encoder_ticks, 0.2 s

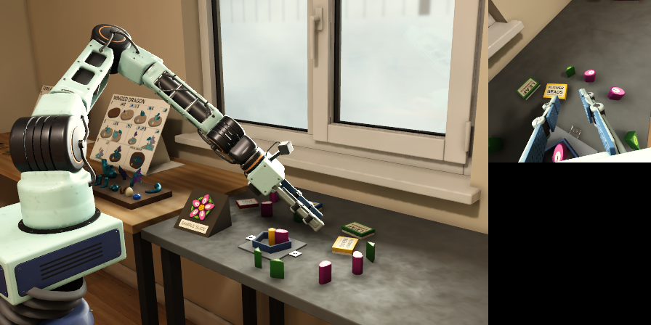R joints -40 62 -65 126 130 20 114, 517 -246 902, 41 -57 -71, -80 -60 1, 44. Torso joints 367. Base. Camera -394 -875 1343, 71 65 -27, 67 -74 -4
1590,2756,1305,3481,3527,2273,3342,44,367,0,0,2048

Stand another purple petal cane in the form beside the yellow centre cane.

1640,2839,1231,3518,3585,2503,3207,44,366,0,0,2048
